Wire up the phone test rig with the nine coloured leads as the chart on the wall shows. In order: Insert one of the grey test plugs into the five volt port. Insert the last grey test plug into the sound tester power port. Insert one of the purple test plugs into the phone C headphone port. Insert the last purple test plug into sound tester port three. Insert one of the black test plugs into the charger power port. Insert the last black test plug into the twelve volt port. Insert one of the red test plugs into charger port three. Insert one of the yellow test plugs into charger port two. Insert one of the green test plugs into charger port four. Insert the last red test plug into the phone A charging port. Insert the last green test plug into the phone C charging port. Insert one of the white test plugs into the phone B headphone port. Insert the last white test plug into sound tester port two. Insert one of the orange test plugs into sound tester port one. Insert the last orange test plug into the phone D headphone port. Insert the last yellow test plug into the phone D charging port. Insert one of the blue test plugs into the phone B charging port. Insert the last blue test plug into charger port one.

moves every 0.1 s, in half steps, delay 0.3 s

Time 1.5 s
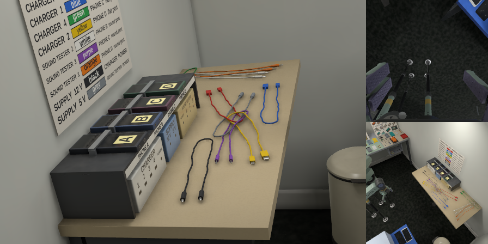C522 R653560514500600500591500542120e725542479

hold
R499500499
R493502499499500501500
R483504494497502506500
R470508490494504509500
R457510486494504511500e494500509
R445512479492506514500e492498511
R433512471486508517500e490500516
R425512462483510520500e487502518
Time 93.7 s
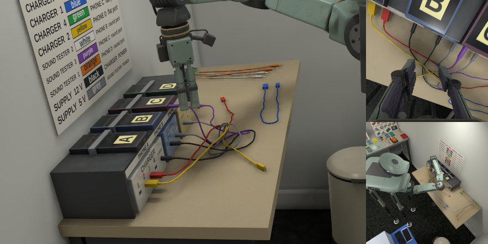C522 R487595539499600500479500598042e546553606

R528502605500476500500e580510540
R527506603500476500500e580496530
R528512605502476499500e580498527
R528516599502476499500e570514525
R527520600502474499500e568520521
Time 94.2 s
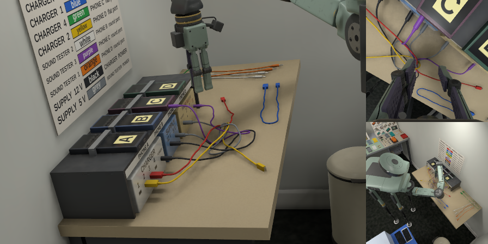C522 R495596566499600499458500591042e568552617

R528518602500474500500e570498512
R531510602500476500500e570496509
R532502604500476500500e562506508
R533500605502476499500e553516507
R534500602502476499500e551498502
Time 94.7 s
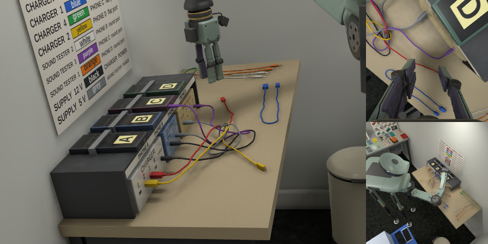C522 R503600595500600499437500578042e587554622

R531500602502474499500e547484497
R523500598501474502500e534488497
R503510591501476502500e507508502
R481520584502476499500e483518504
R457538567502476499500e454524505
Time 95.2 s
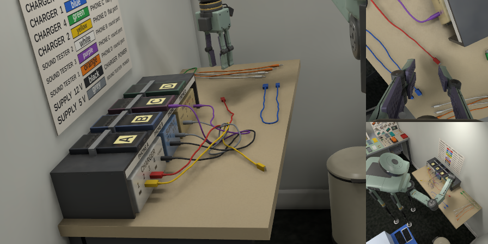C522 R510600619500600499423501564042e599554622

R441552557503474500500e443528504
R431558548501474502500
R426554546501474502500
R418542545501476502500
R415526548503476500500
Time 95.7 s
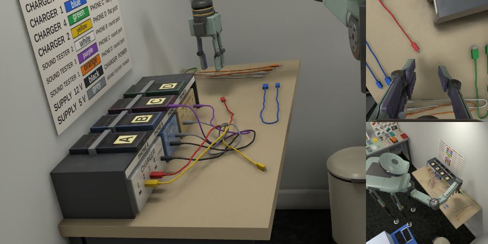C522 R498611638500600499410501543042e588561623

R418514545503478500500e404504473
R427508541503482503500e413496471
R446502529503486503500e437500475
R466502518501490502500
R482502507
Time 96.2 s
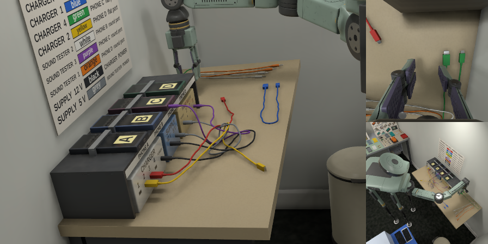C522 R479616650500600499403501525042e564564618

hold
hold
hold
R497506500501500502485
R496514501503500503500
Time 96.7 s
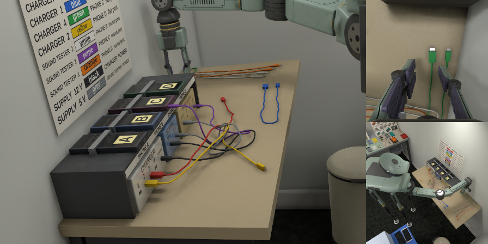C522 R476617651500600499403500522042e558565616

R491526502501500504500
R490534503501500504500
R490540503501500504500
R491540502502500506500
R494534502
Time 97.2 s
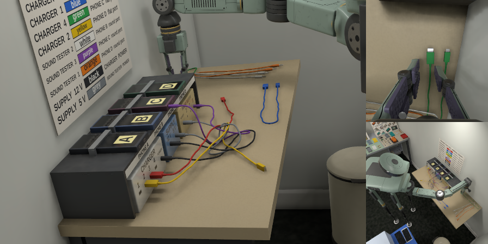C522 R474623652497600501403497522027e559568616

R496526501
R497516500
R499510498
R500506500
hold
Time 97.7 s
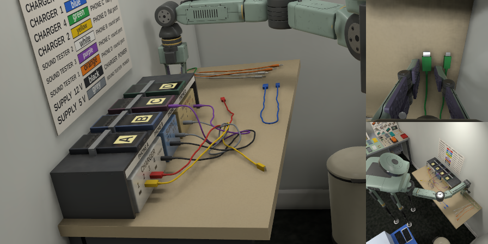C522 R473629652495600501403495522027e559572617

hold
R500500500500500500473
hold
hold
hold
hold
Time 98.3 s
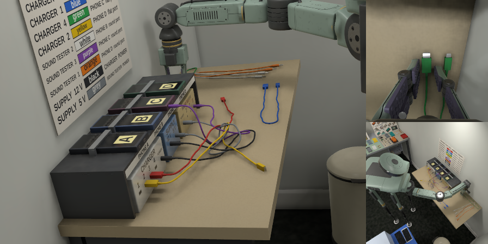C522 R473630652495600501403495522022e559573617

hold
hold
hold
R500496500
R500486500e502484499
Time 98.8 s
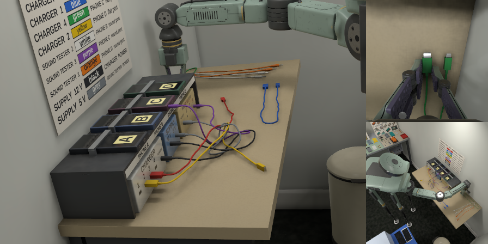C522 R473630652495600501403495522016e560573617

R504470499
R507454496500504500500
R518446490498510501500
R536448480499514498500
R555454466499518498500
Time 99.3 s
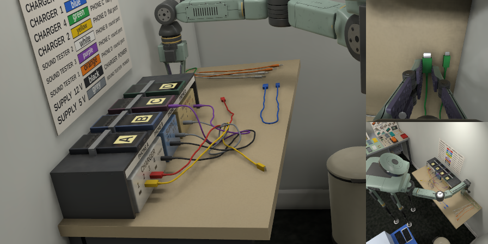C522 R474624652495600501403495523016e560569617

R572464455499522498500e586478524
R581464450499526498500e593474521
R579456452499526498500e584472513
R578448450496526498500e579472507
R577444451496526498500e574466501
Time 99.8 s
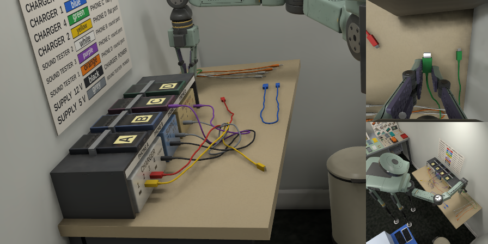C522 R488613643495600503408494540016e579563622

R576450447497526497500
R573464438497526497500
R572480427497526497500e566484494
R563492416496526498500e559484492
R542498407496526498500e536486493
